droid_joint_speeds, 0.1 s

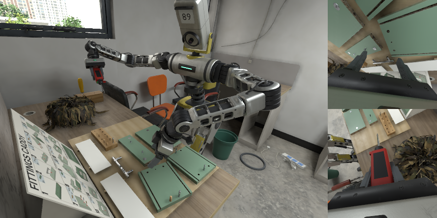R joints 51 75 -27 77 -71 104 -71, 420 -444 246, 13 54 -83, 97 -25 -1, 42. L joints 93 49 -110 90 -70 48 -17, 514 181 90, 16 -45 -88, 76 63 -18, 84. Torso joints 355. Base. Camera 861 543 533, -66 -61 -43, -70 71 6

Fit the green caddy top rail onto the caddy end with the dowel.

[0.00, 0.00, 0.00, 0.01, 0.00, 0.00, 0.01, 0.71, -0.28, -0.06, 0.28, 0.01, 0.22, -0.12, -0.81, 0.23, 0.000, 0.000, 0.000, 0.00]
